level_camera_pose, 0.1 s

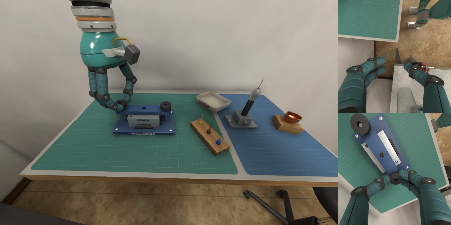R -122 164 240, -1 100 -3, -48 -3 -88, 20, tips 0 -19 145, 12 17 146, -12 19 147. L -338 109 103, 0 100 0, 2 0 -100, 38, tips 0 28 145, 12 -27 147, -12 -27 147. Base. Head 0 40. Camera 240, 0 64 76, 100 0 0
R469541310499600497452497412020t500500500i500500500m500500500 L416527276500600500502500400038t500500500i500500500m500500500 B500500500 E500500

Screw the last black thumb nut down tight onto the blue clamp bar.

R469541310499600498417498444005t500513495i500489496m500488496 L415527276500600500502500400038
